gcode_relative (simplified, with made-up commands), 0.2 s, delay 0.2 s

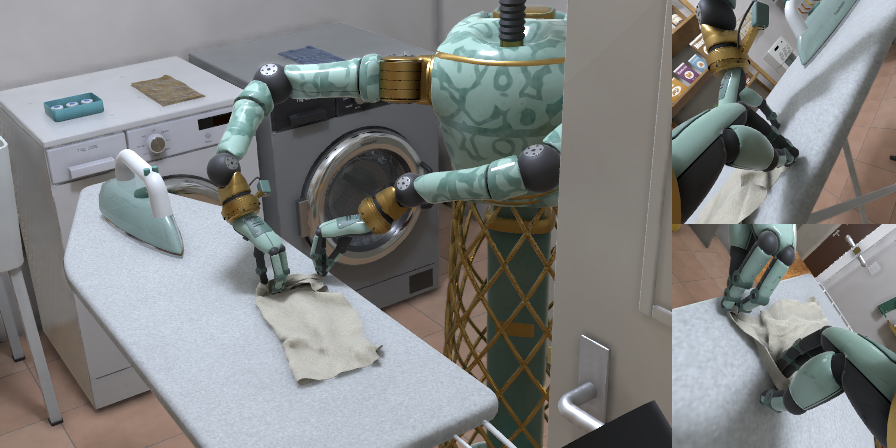R 350 -349 895, 6 0 -100, 54 84 3, 27, tips 13 20 105, 17 59 105, 3 59 105. L 287 -275 898, 9 -29 -95, -34 89 -31, 0, tips 9 -41 103, 16 -43 106, 4 -41 107. Camera 1613 223 1642, -85 -30 -42, -31 95 -6

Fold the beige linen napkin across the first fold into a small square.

T1 G91 G1 X-1.2 Y-9.2 Z13.8 A0.1 B-0.8 C-1.5 S27.2
